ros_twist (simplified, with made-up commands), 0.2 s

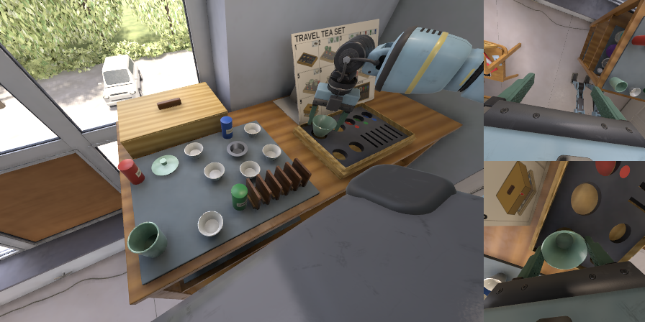R 462 -507 68, -1 0 -100, -80 -60 1, 76. L 445 380 293, 0 0 -100, 0 -100 0, 110. Base. Head -30 51. Camera 195 -38 441, 55 -32 -78, -50 -87 0

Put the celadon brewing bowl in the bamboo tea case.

right_twist: {linear: {x: 0.001, y: -0.003, z: -0.046}, angular: {x: 0.00, y: 0.00, z: 0.00}}
right_gripper: {position: 0.066}
left_twist: {linear: {x: 0.000, y: 0.000, z: 0.000}, angular: {x: 0.00, y: 0.00, z: 0.00}}
left_gripper: {position: 0.110}
cmd_vel: {linear: {x: 0.000, y: 0.000}, angular: {z: 0.00}}
head: {pan: 0.00, tilt: 0.00}
